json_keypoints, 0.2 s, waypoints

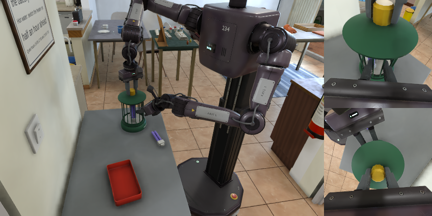R 445 -237 213, 0 0 -100, 100 9 0, 32. L 425 -188 120, 30 -77 -57, -93 -36 0, 25. Base. Camera 864 635 746, -48 -68 -55, -83 56 3
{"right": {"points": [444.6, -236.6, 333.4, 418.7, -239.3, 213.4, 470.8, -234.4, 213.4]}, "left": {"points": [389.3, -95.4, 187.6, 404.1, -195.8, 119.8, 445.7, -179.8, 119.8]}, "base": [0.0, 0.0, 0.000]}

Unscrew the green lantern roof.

{"right": {"points": [444.7, -237.1, 334.5, 427.5, -249.3, 214.5, 462.2, -225.0, 214.5]}, "left": {"points": [389.2, -95.3, 183.5, 409.0, -193.3, 115.0, 440.7, -181.0, 115.1]}}
